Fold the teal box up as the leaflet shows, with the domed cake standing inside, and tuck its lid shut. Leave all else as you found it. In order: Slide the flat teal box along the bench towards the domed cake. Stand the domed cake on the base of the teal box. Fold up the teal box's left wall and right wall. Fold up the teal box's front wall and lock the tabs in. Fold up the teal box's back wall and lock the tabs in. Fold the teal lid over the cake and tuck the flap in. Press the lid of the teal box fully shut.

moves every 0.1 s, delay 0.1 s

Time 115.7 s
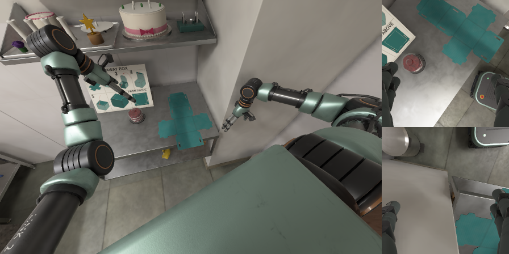C555 R562645361500600500414500450126t500425646i512574647m488574647e618569307 L425591360526590535575504434126t500575645i512426647m488426647e433583278

R501498498 L500499498
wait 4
L499499498
hold
hold
hold
L499501498
L495511497500497499500
L491523495500493498500
L487533492500490498500
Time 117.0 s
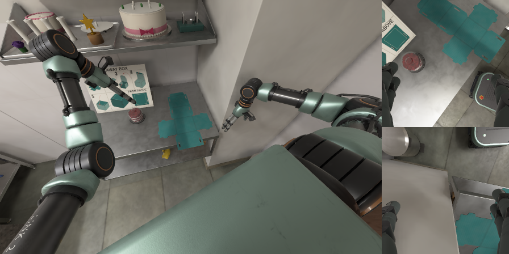C555 R562646361500600500414500450126t500425646i512574647m488574647e618569307 L424595359526590535578503437126t500575645i512426647m488426647e433585277

L485540490500489498500
R500498497 L485544487500488498500
L485543485500487499500
L486543483500488499500
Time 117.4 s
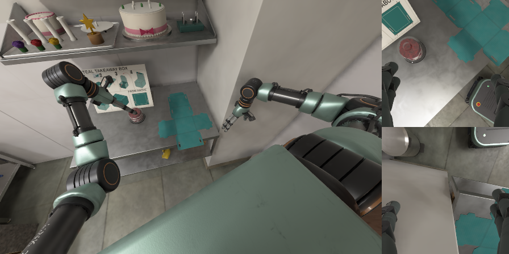C555 R562645361500600500413500450126t500425646i512574647m488574647e618569307 L418613355522589539587500451126t500575645i512426647m488426647e434598270

L487541481500489499500
L487542478499488499500
L487541476499488500500
L488539474500488500500
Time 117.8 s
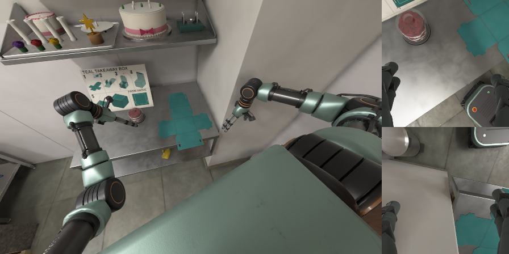C555 R562645361500600500414500450126t500425646i512574647m488574647e618569307 L412631347516589542595499468126t500575645i512426647m488426647e436611260

L489538472500489501500
L491536470499489501500
L491535469499489501500
L492535466499489501500
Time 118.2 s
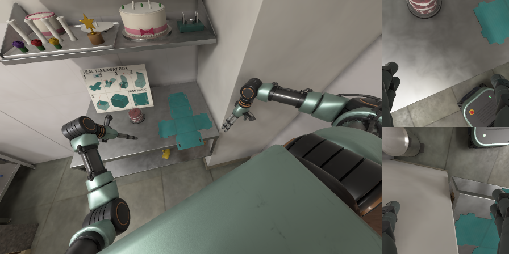C555 R562645361500600500414500450126t500425646i512574647m488574647e618569307 L408648335507590543599500485126t500575645i512426647m488426647e440622246

L493531466499490502500
L494528466499491502500
L495523469500492502500
L497519472500494502500
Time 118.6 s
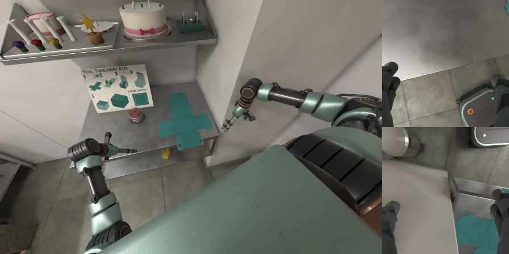C555 R562645361500600500414500450126t500425646i512574647m488574647e618569307 L405662321499590543600502499126t500575645i512426647m488426647e444629231

L497515476500495502500
L498508486500497501500
hold
hold
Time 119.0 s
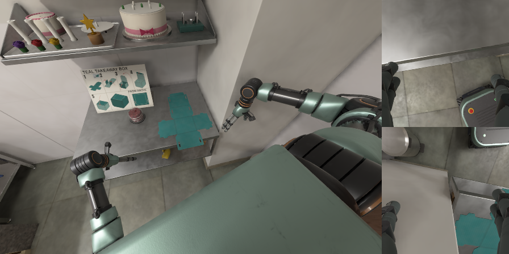C555 R562645362500600500414500450126t500425646i512574647m488574647e618569308 L404667313494590542600504505126t500575645i512426647m488426647e447632222

hold
hold
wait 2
L499498497
hold
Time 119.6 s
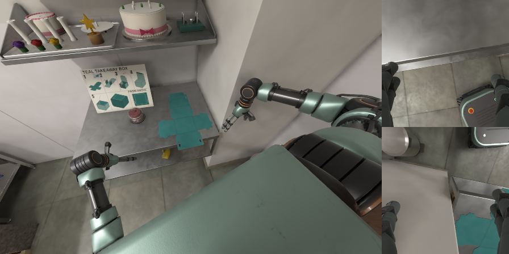C555 R562645361500600500413500450126t500425646i512574647m488574647e618569307 L404667313494590542600504505126t500575645i512426647m488426647e447632222

hold
L500500499
hold
B501500497
B504500487
B508501474
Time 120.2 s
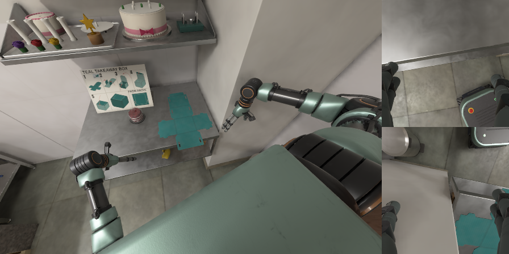C555 R562645362500600500414500450126t500425646i512574647m488574647e618569307 L404667313494590542600504505126t500575645i512426647m488426647e447632221

B512501460
B515500449
B518500440
B521500432
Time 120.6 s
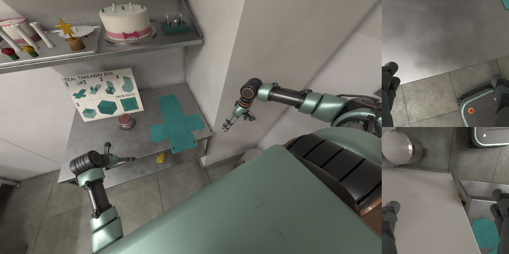C555 R562645362500600500414500450126t500425646i512574647m488574647e618570308 L404667313494590542600504505126t500575645i512426647m488426647e447632222

B522501428
B521500428
B521500427
B520500433
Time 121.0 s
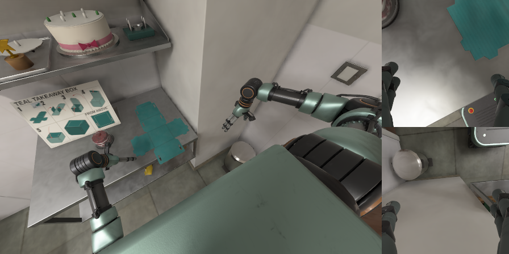C555 R562645361500600500413500450126t500425646i512574647m488574647e618569307 L404667313494590542600504505126t500575645i512426647m488426647e447632221

B518501439
B515501448
B512500460
B508500472
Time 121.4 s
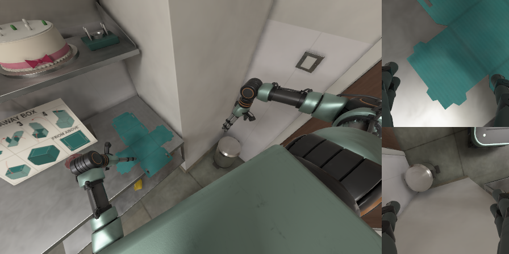C555 R562646361500600500413500450126t500425646i512574647m488574647e618569307 L404667313494591542600504505126t500575645i512426647m488426647e447632221

B504500486
hold
hold
hold
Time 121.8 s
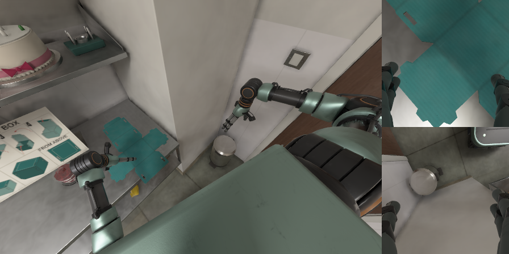C555 R562646361500600500413500450126t500425646i512574647m488574647e618569307 L404667313494590542600504505126t500575645i512426647m488426647e447632221

hold
hold
R499502498500508500500t500505500i500495500m500495500 L498511500
R497505497500516501500t500512500i500488500m500488500 L496522500
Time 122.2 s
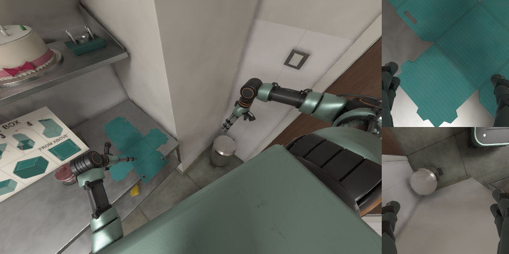C555 R562645362500600500414500450126t500425646i512574647m488574647e618569307 L404667313494590542600504505126t500575645i512426647m488426647e447632221

R495506496500518502500t500511500i500489500m500489500 L496524499
R496506496500518501500t500510499i500490499m500490499 L497520500
R496507496500518501500t500507499i500490499m500490499 L498516500
R495507496500518501500t500506500i500489500m500489500 L498511497500500500500
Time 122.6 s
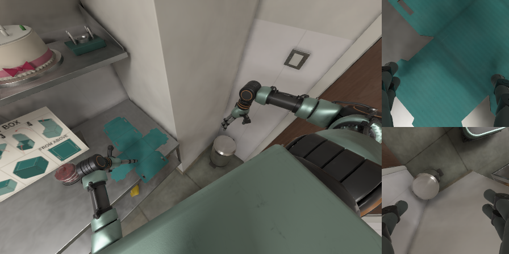C555 R561648361498600499404498473106t500438646i512561647m488561647e617576305 L403677314494590542600504505126t500575645i512426647m488426647e446632220

R494506496499518501500t500506500i500488500m500488500 L492505488500502500500
R494506496499518501500t500506500i500487497m500487497 L485503477499504500500
R493506496500518501500t500508500i500488493m500488493 L479503470499505500500
R492506496500518501500t500508500i500487486m500487486 L476503467500505500500t500498501
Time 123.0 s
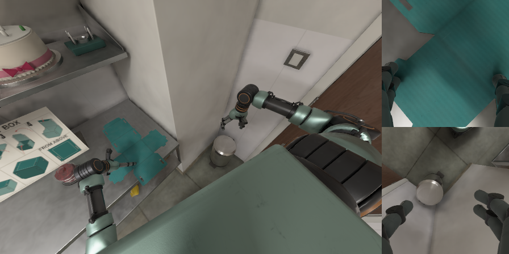C555 R558652360496600499400496501084t500445645i512546646m488546646e615584303 L399679309496590543600504503126t500577645i512426647m488426647e441633216

R492505496499518501500t500509498i500488487m500488487 L476503466500506501500t500497501
R492506496498518501500t500509494i500496493m500496493 L477503467499506501500
R492506497499518501500t500509491i500497497m500497497 L477503467499506500500
R491506497499518501500t500511488i500498499m500498499 L478503469499506500500t500496502
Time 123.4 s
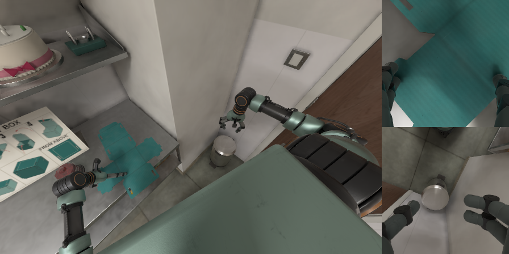C555 R555655359494600499404495529058t500456643i512531632m488531632e612591301 L390679297499590543600504495126t500577644i512426647m488426646e429631202

R491506495498518501500t500511494i500499499m500499499 L481503471499505501500t500496502
R490505495498518501500t500509499i500493497m500493497 L483503474499504501500t500496502
R490505496499518500500t500498500i500499500m500499500 L486503479500504501500t500495502
R490505496498518500500t500499495 L489503484500503501500
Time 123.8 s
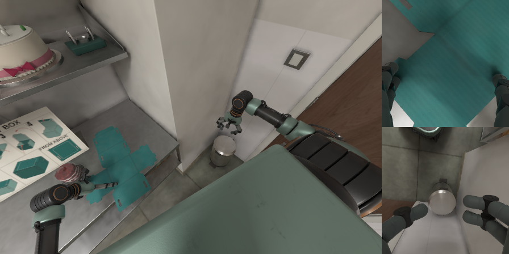C555 R551658357492600498416495554042t500469634i512529630m488529630e609598299 L382679285502590543599503488126t500577645i512426647m488426646e418626190

R489505496498518501500t500499495i500502501m500502501 L494503490499502501500t500495502
R489505496498518501500t500500499i500499500m500499500 Lt500495502m500501501
R488505496498518501500t500506499i500494498m500494498 Lt500494502
R489504496498516501500t500499500i500499499m500499499 Lm500502501
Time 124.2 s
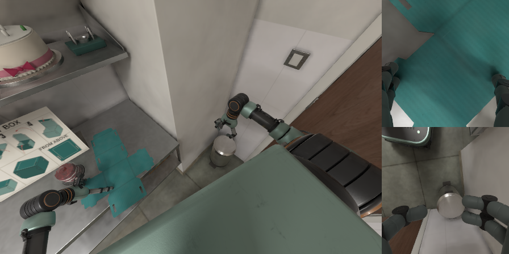C555 R547661356491600497435496575043t500468630i512528631m488528631e604605297 L380679282504590543599503485126t500576645i512426647m488425646e415624187

R493502496498510500500t500506497i500497499m500497499
Rt500499499i500504501m500504501
Rt500499500
R500499499501500500500
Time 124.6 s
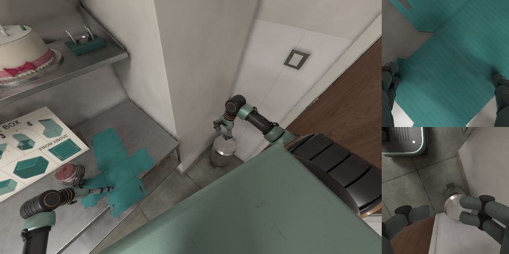C555 R544662355490599496447498585036t500472629i512526630m488526630e600609296 L380679282503590543599503485126t500576645i512426647m488425647e415624187

Lt500493503
Lm500503500
hold
hold
R499498499
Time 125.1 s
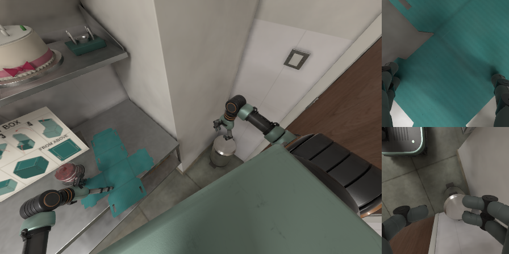C555 R544663355490599497447497585042t500470630i512529631m488529631e601609296 L380679282504590543599503485126t500576645i512426647m488426646e414624187

R499498498 Lm500503501
R499498498
Lm500503502
hold
Lt500493503
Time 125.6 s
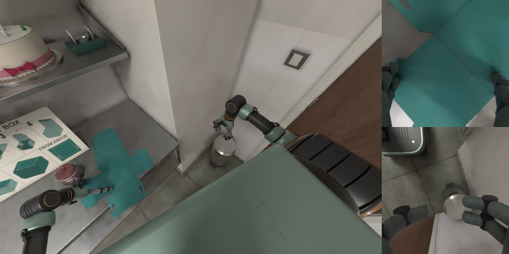C555 R544662354490599497447497585042t500470630i512529631m488529631e601608296 L380679282504590543599503485126t500576645i512426647m488426646e414624187

R495499498499504500500 L499498497500500501500
R489500496497511500500 L499488497500499501500
R485500494496516499500 L499478499500496501500t500495501m500501500
R485501493496518499500 L498472500500491500500t500503498m500499499
R486501494497517500500 L498472500500488500500t500506498m500498499
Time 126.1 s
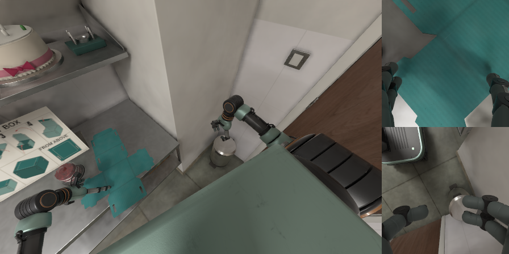C555 R540662353490599494460501592042t500470630i512529631m488529631e597613295 L380674281502591542599504488124t500569648i512426647m488428648e413622185

R486501494496517500500 L498473500500487500500t500506498
R485501494496517499500 L497475500501486499500
R484501494496518499500 L496475501501486499500m500499500
R485501494496518499500 L495478501500486500500
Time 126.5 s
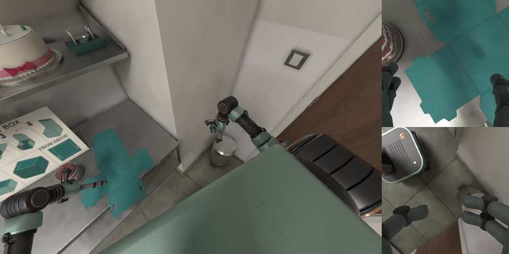C555 R533663351489599491485507599042t500470630i512529631m488529631e588619294 L378663282494590542600503508126t500575646i512426647m488427647e409620183

R485500494497517500500 L493480502500486500500
R485500494496517500500 L490482504500486499500
R486501494496517499500 L486486505500486499500
R485501494496517499500 L481491507500486500500
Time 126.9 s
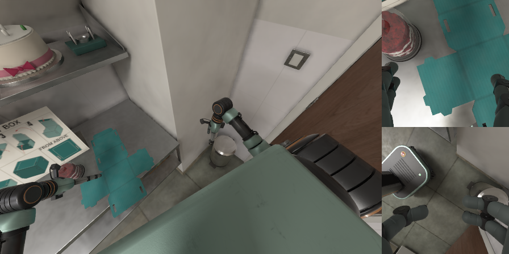C555 R527664348487599489512513598042t500470630i512529631m488529631e581623292 L374654283486590540596502529126t500575646i512426647m488426647e407619186

R484500494496518500500 L476495508500486500500
R486499495496518500500 L474498509500487500500
R486499494496517499500 L472499509501486500500
R485499494497517499500 L471500509501486500500
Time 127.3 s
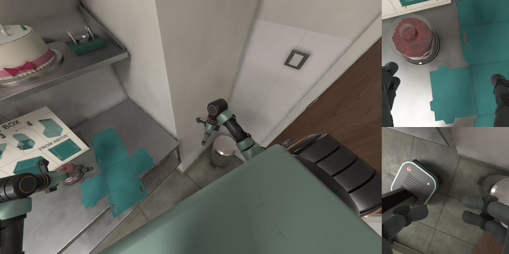C555 R520664346485598486538519591042t500470630i512529631m488529631e574626291 L364652286478591536588501548126t500575646i512426647m488426647e406620194

R485498494497517500500 L472500509500486500500
R486499494496517500500 L472499510500486500500
R486501494496517499500 L474499510500487500500
R486503494496517499500 L476500508500488500500
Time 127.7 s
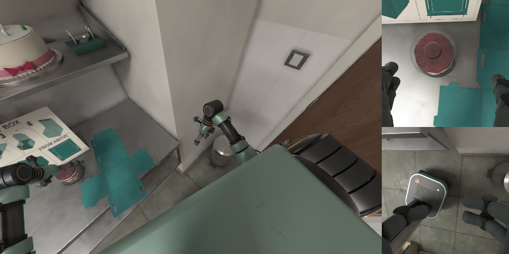C555 R513664343482597485560523576042t500470630i512529631m488529631e567629288 L351652290472591532575500566126t500575646i512426647m488426647e404620204

R486505494496517500500 L479500507501489500500
R489504495497514500500 L485499505501492500500
L494498501
R500500499
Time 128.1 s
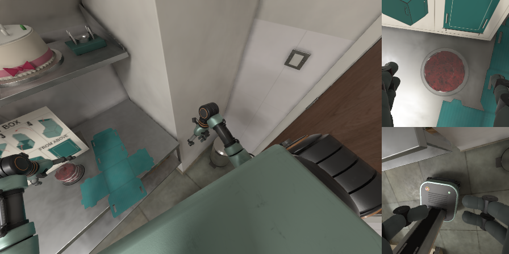C555 R507666341479597484577526558042t500470630i512529631m488529631e562630285 L342653293468591527564499577126t500575646i512426647m488426647e402618212

hold
R501499499
hold
hold
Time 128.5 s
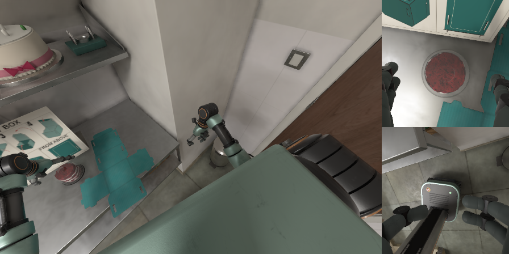C555 R507666341479597484578526557042t500470630i512529631m488529631e561630285 L341652293468591527563500577126t500575646i512426647m488426647e402618212

R502500500 L501499500
hold
R502499499
hold
L501499499
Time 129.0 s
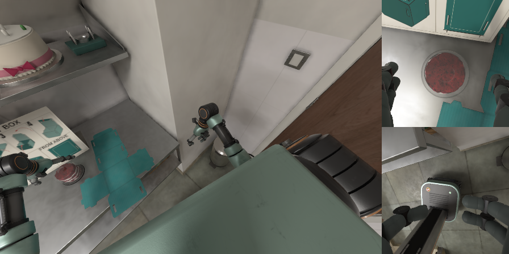C555 R507666341479597484578526557042t500470630i512529631m488529631e561630285 L341652294468591527563500577126t500575646i512426647m488426647e402618212

L501502499t500496500i500504500m500504500
L501513500t500488500i500512500m500512500
L501525501i500512500m500512500
L500529501t500496501i500501501m500501501
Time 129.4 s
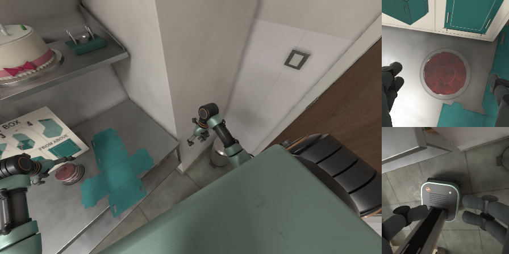C555 R507666341479597484578526557042t500470630i512529631m488529631e562630285 L341656294468591527563500577115t500567646i512434647m488434647e403619213

L499527502t500488502i500508502m500508502
L498521502t500500499i500503499m500503499
L499516501t500501499i500501499m500501499
L500507500t500503499i500497499
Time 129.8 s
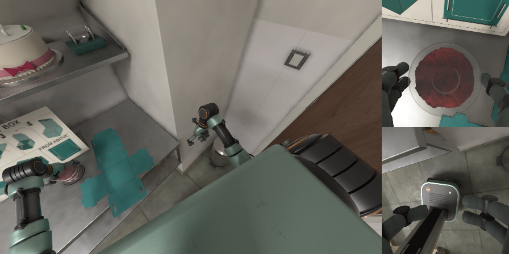C555 R507666341479597484578526557042t500470630i512529631m488529631e562630285 L340668295468591527563500577102t500560647i512441648m488441648e406621214

L501502499t500487501i500509501m500508501
Lt500499499i500501499m500501499
Lt500492500i500506500m500507500
Lt500505499i500499499m500497499
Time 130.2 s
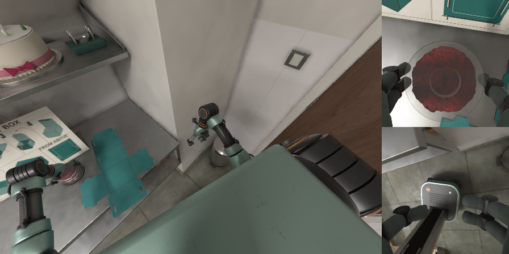C555 R507666341479597484578526557042t500470630i512529631m488529631e562630285 L340669295468591527563500577098t500558646i512443647m488442647e406621215

Li500508499
Li500511499
Lt500499500i500499500m500501500
Lt500494501i500498501m500504501
Lt500489501i500501501m500507501
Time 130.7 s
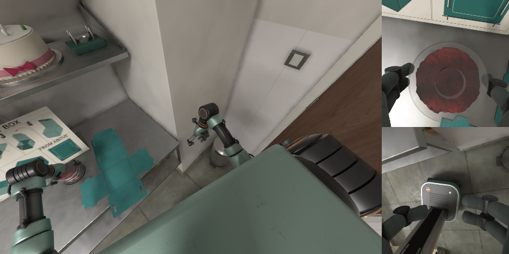C555 R507666341479597484578526557042t500470630i512529631m488529631e562630285 L340669295468591527563500577100t500561646i512449646m488440647e406621215

Lt500489501i500505501m500507501
L500489499t500492500i500506500
L501477499t500492500i500508500m500506500
L511470499500504500500m500507500
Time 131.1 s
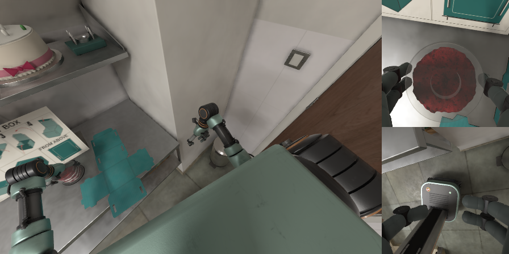C555 R507666341479597484578526557042t500470630i512529631m488529631e562630285 L340668295468591527563500577093t500555646i512446647m488444647e406621214

L524469499500508500500t500492500i500508500m500507500
L536478499500511500500t500491500
L544490499500513500500
L549496500500515500500
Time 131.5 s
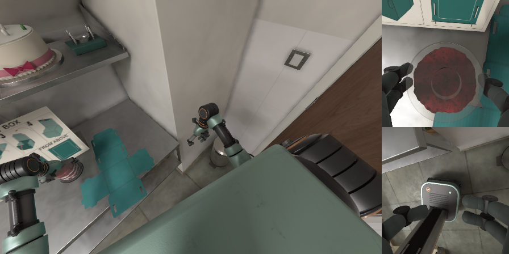C555 R507666341479597484578526557042t500470630i512529631m488529631e562630285 L349657295470591530571500570091t500555646i512447647m488445647e407621211

L548498500500515500500
L547500500500515500500
L548502500500515500500
L546503499500514499500
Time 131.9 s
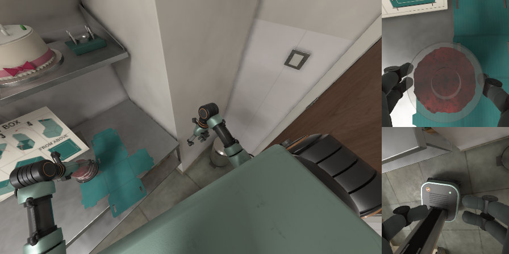C555 R507666341479597484578526557042t500470630i512529631m488529631e562630285 L371656296478590536585500552090t500554646i512448647m488446647e417627207

L546504499500514499500
L541504499500513500500
L536504500500512500500
L531503500500510500500
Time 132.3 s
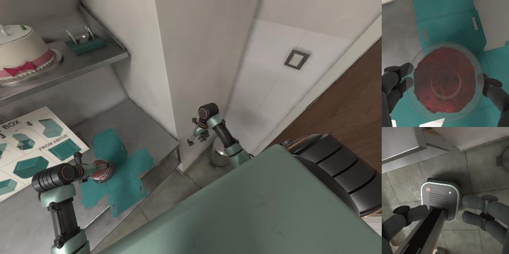C555 R507666341479597484578526557042t500470630i512529631m488529631e561630285 L390658297486591540594500533090t500554646i512448647m488446647e432632206

L526502499500508499500
L516501499500505499500
L506500499
hold
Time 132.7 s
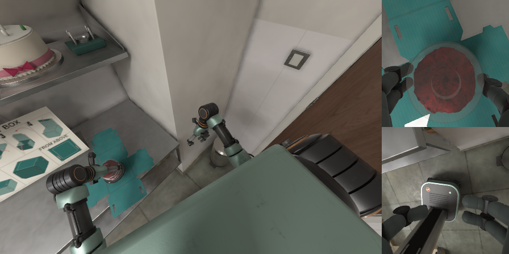C555 R507666341479597484578526557042t500470630i512529631m488529631e561630285 L401660297491591541598500522090t500554646i512448647m488446647e442633207

L500498499500500500500
hold
hold
L500505500
L500513500
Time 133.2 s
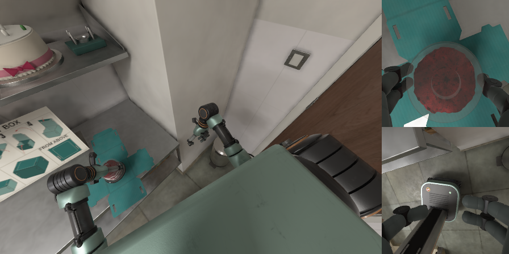C555 R507666341479597484578526557042t500470630i512529631m488529631e561630285 L401660297491591541598500521090t500554646i512448647m488446647e443633207

L501516500
L501514499
L500511499
L500508499
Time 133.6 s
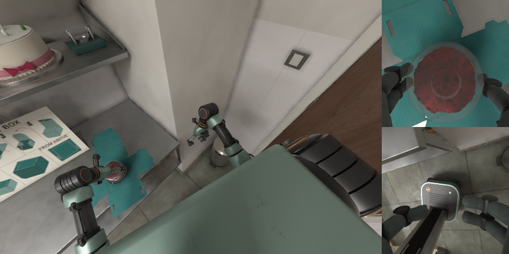C555 R507666341479597484578526557042t500470630i512529631m488529631e561630285 L401666298492591541598500521090t500554646i512448647m488446647e444633206

L501504498
L501501498
L500499499
hold
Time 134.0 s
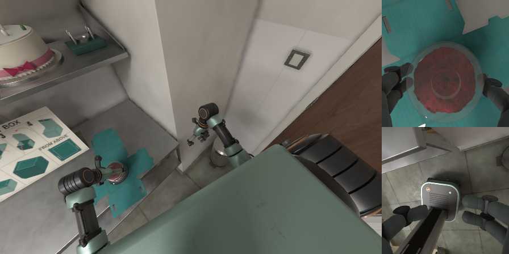C555 R507666341479597484578526557042t500470630i512529631m488529631e561630285 L401669297491591541598500521090t500554646i512448647m488446647e444633206

Li500507501
Lt500495501i500505501m500504501
Lt500502502i500497502m500498501
Lt500510502i500491502m500492501
Lt500517500i500481500m500482500
Lt500516498i500486499
Lt500510498i500490498m500490498
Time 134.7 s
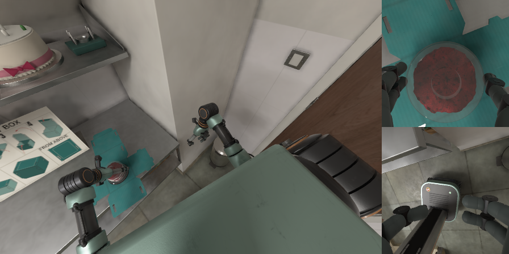C555 R507666341479597484578526557042t500470630i512529631m488529631e561630285 L401669297491591541598500521117t500567647i512434648m488432648e444633206

Li500495499
Lt500503499i500496499
Lt500499500i500501500m500501500
L501490498t500488500i500511500m500510500
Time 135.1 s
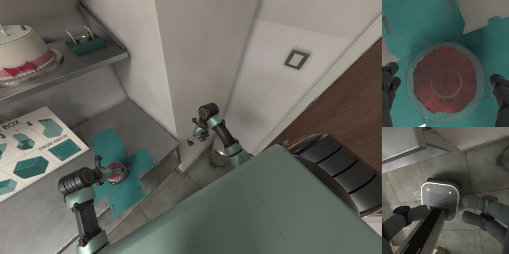C555 R507666341479597484578526557042t500470630i512529631m488529631e561630285 L401669297491591541598500521126t500575645i512427647m488427646e444633206

L501477496i500512500m500513500
L504470496498498498500t500489500i500510500m500511500
L508469498496495495500t500493500i500510500m500511500
L510477503494492491500t500495500i500511500m500512500
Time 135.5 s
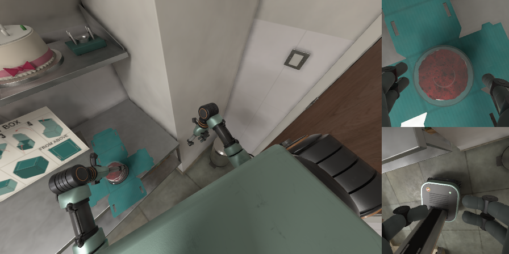C555 R507666341479597484578526557042t500470630i512529631m488529631e561630286 L403659297492592539597498523104t500561646i512440647m488440647e443633207

L512487506492490489500t500495500i500510500m500512500
L513495507491490489500t500494499i500510499m500511498
L514497507492490488500t500493500i500511496m500512493
L513498506492490488500t500492500i500511492m500513488
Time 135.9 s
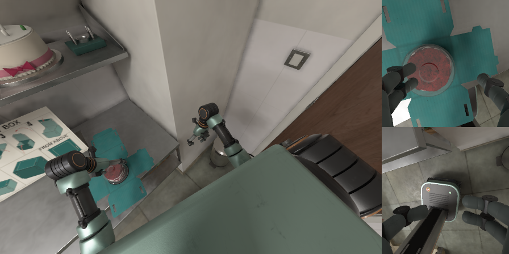C555 R507666341479597484578526557042t500470630i512529631m488529631e561630285 L408654299503596528591486538083t500554646i512453647m488455646e443632219

L512499506492490489500t500491499i500513485m500512486
L512500506492490489500t500491495i500511487m500509490
L513501507492490489500t500491491i500503493m500503495
L509501505495492492500t500491489i500503498m500502499
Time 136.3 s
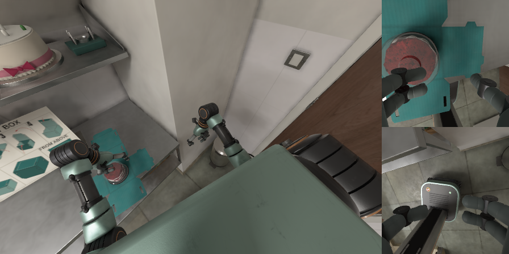C555 R507666341479597484578526557042t500470630i512529631m488529631e561630285 L414655302516597518581476554056t500543643i512469632m488470631e442630228

Lt500489490i500499500
L500500499t500489499i500505498m500506499
Lt500502502i500502499m500501500
Lt500502498m500499500
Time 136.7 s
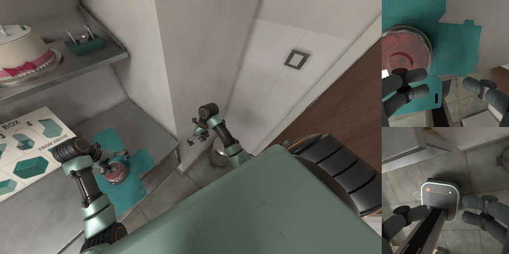C555 R507666341479597484578526557042t500470630i512529631m488529631e561630285 L415655303520597516576474559041t500530634i512471630m488473630e441629231

Lt500500494
Lt500497495 B500501500
Lt500495498i500505498m500505498 B500509500
Lt500503501i500499500m500499500 B500521500
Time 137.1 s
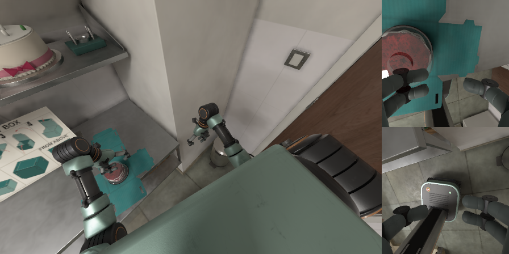C555 R507666340479597484578526557042t500470630i512529631m488529631e561630285 L415655303520597516577474559042t500531630i512471630m488471630e441629230

Lt500500499i500499501 B500535500
Lt500500499m500497501 B500546500
B501554501
B501560501
